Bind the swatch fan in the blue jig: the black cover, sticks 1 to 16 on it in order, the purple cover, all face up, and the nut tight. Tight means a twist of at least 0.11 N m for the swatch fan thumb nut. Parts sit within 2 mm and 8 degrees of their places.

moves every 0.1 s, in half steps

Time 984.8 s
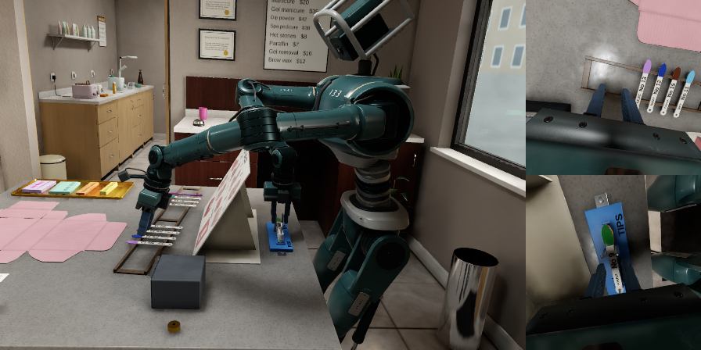C516 R520619547499599511600500505028e490525597 L427613500473596502506500600029e501533462

R500414508502494500500
R501396522504480500500
R502384536506466500500
R503378546506458502500
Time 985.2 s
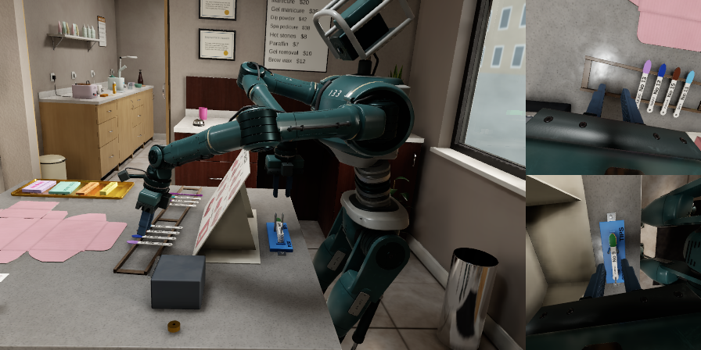C516 R520599551498599512598500518028e492511604 L427613500473596502506500600029e501533462

R501380550508454502500
R497380552508452504500
R489384551506450504500e535432578
R465392552504446502500
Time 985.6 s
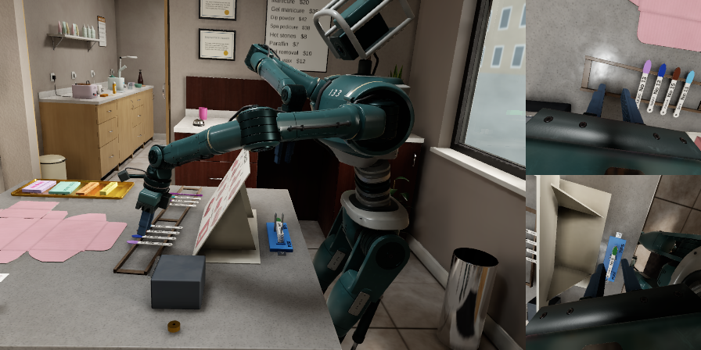C516 R519571562489598514584501554028e498496619 L427613500473596502506500600029e501532462

R437406552502444500500
R407434546500444496500
R386462539498448494500
R376488536496454492500e514546571
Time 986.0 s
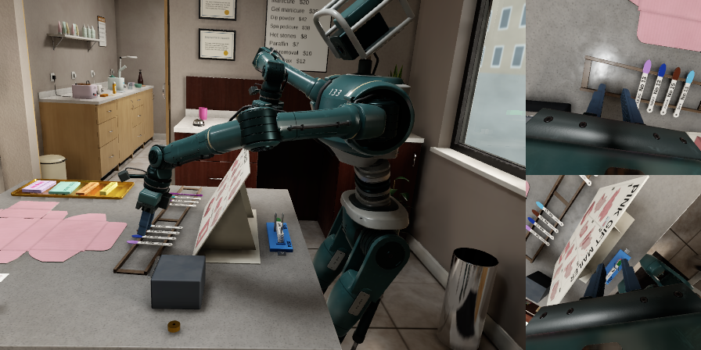C516 R500559572488599508557500582028e504497640 L427613500473596502506500600029e501532462

R376506536496460492500e509544552
R380524541498464494500e506542540
R385538547498468496500
R393552555500472498500
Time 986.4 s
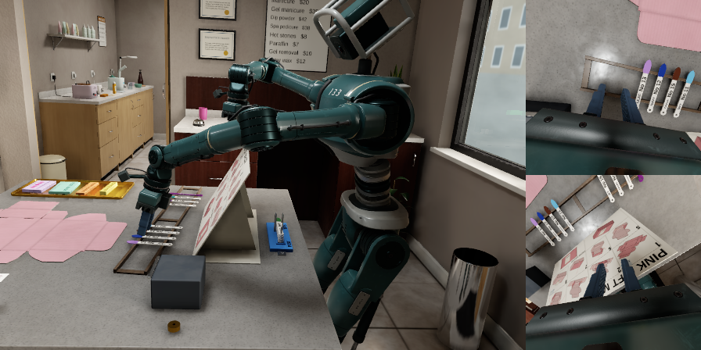C516 R475564581491600503535500594028e506506650 L427613500473596502506500600029e501532462

R402564562500478498500
R412576567500482500500
R420582569500484502500
R424584571500486502500
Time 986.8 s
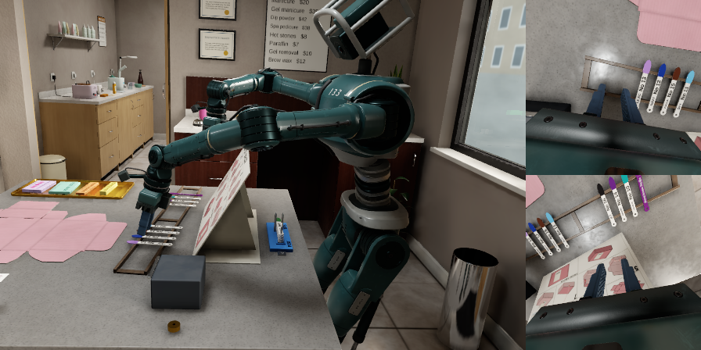C516 R458579595491600502522500598028e507516654 L427613500473596502506500600029e501532462

R424586571500488502500
R426586571500488502500
R424586571500488502500
R424586571500488502500e487538485
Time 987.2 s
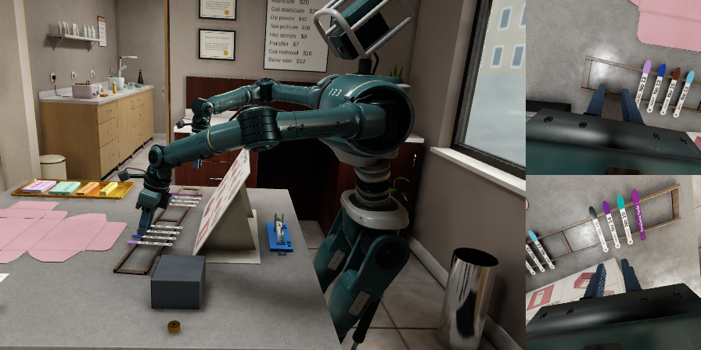C516 R442596611491600501514501599028e506525655 L427613500473596502506500600029e501532462

R426586569502488502500
R435582560502488502500
R449578547500490502500
R468562528
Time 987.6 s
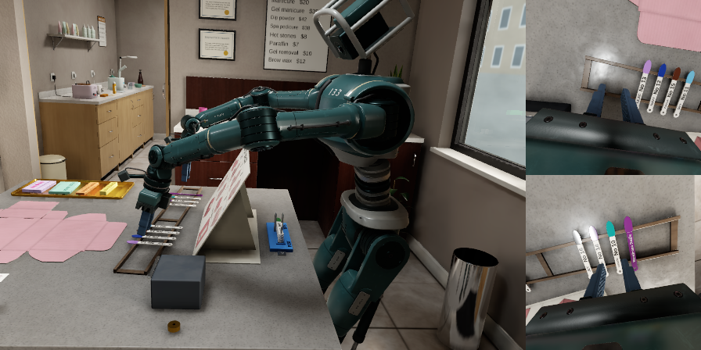C516 R430612623490600500506500600028e502534650 L427613500473596502506500600029e501532462

R487542511
R496522502
hold
R500502498
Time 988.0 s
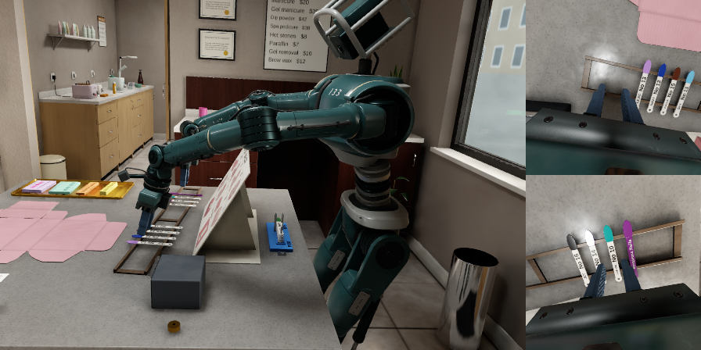C516 R429616623490599500506500600028e502537648 L427613500473596502506500600029e501532463

hold
hold
hold
R500506500
R500516500
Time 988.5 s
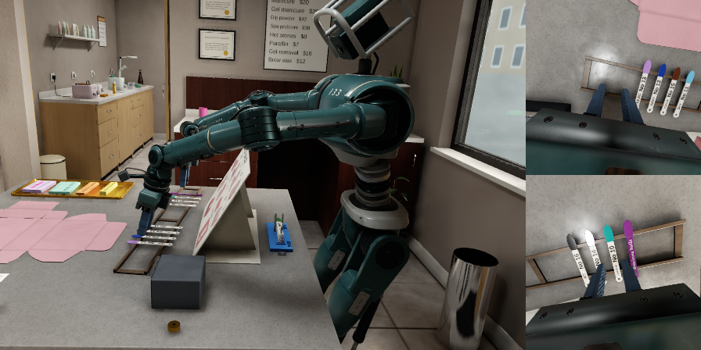C516 R429617623490599500506500600028e502538648 L427613500473596502506500600029e501532463

R500532500
R498544500
R498550500
R500544500
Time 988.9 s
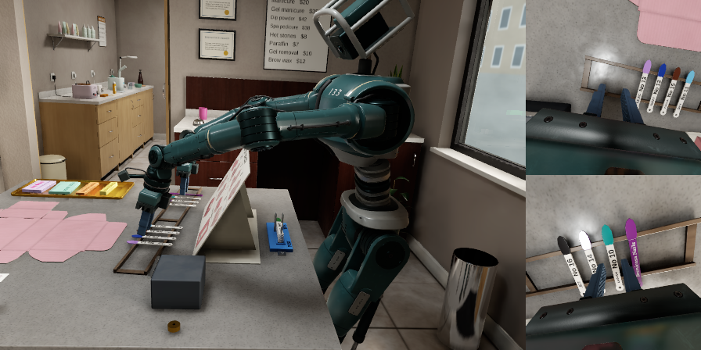C516 R429626623490599500506500600028e501542645 L427613500473596502506500600029e501532463

R500534500
R500522500
R500510500
R500504500500498500472
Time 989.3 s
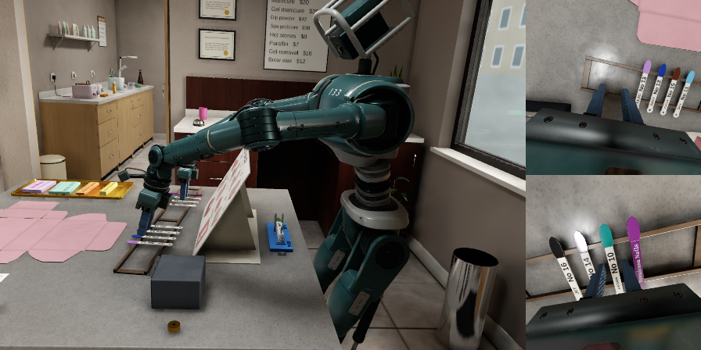C516 R429630623490599500506500600028e501545643 L427613500473596502506500600029e501532463

hold
R500500500
hold
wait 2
R500498500
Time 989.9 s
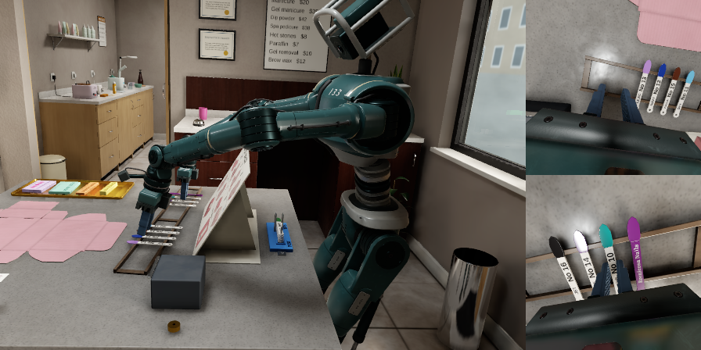C516 R429630623490599500505500600012e500545643 L427613500473596502506500600029e501532463

R500486500
R502470498500502500500
R509442491500506500500
R523418481500510500500
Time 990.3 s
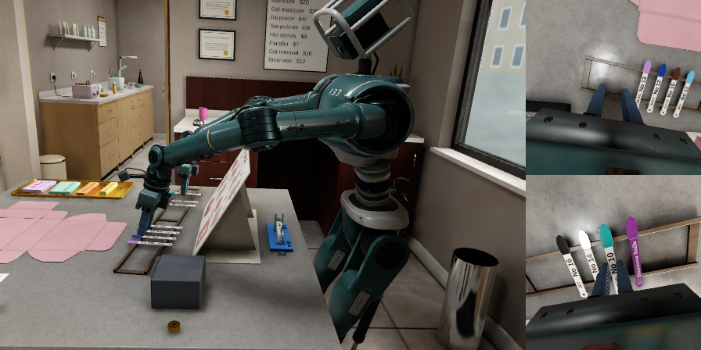C516 R430624622490599501507500600012e501541646 L427613500473596502506500600029e501532463

R538402468500516498500
R551398457500522496500e518432535
R559396450500524496500e514438529
R561396450500526496500e515442521
